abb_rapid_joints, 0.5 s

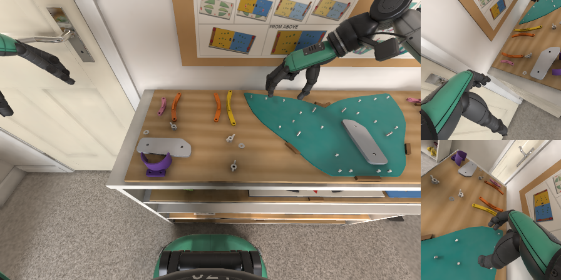R joints 73 56 -46 94 102 -83 -46, 536 -218 105, 1 1 -100, 21 98 1, 68, tips 15 6 124, 24 88 125, 6 89 126, -10 40 66, -21 39 60. L joints 26 62 24 121 86 -100 -6, 429 348 191, 0 0 -100, -85 53 0, 96, tips 15 12 123, 21 -106 124, 4 -106 125, -13 -107 122, -28 -104 102. Torso joints 179. Base. Head 0 43. Camera 170 0 391, 58 0 -82, 0 -100 0
T_ROB_R: MoveAbsJ [72.9,56.0,-46.4,93.6,101.6,-82.6,-46.0], vmax, fine, tool0;
T_ROB_R: g_MoveTo 67.7;
T_ROB_R: Set_thumb [15.3,5.6,124.3];
T_ROB_R: Set_index [24.0,88.1,125.3];
T_ROB_R: Set_middle [6.1,88.5,125.6];
T_ROB_R: Set_ring [-9.5,40.2,65.6];
T_ROB_R: Set_little [-21.4,38.9,59.6];
T_ROB_L: MoveAbsJ [25.7,61.5,24.2,121.0,85.6,-99.6,-5.6], vmax, fine, tool0;
T_ROB_L: g_MoveTo 96.0;
T_ROB_L: Set_thumb [15.1,12.0,123.1];
T_ROB_L: Set_index [21.1,-105.7,124.2];
T_ROB_L: Set_middle [4.0,-106.2,125.3];
T_ROB_L: Set_ring [-12.5,-106.9,121.5];
T_ROB_L: Set_little [-28.1,-104.4,102.2];
Set_torso [178.9];
Set_base [0.0,0.0,0.0];
Set_head [0.0,42.8];

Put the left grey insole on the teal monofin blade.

T_ROB_R: MoveAbsJ [76.4,46.8,-54.2,105.6,81.8,-72.3,-8.8], vmax, fine, tool0;
T_ROB_R: g_MoveTo 67.6;
T_ROB_R: Set_index [23.9,88.3,125.3];
T_ROB_R: Set_middle [6.0,88.7,125.6];
T_ROB_R: Set_little [-21.2,38.8,59.6];
T_ROB_L: MoveAbsJ [25.6,61.4,24.3,121.0,85.6,-99.6,-5.6], vmax, fine, tool0;
Set_head [0.0,42.7];
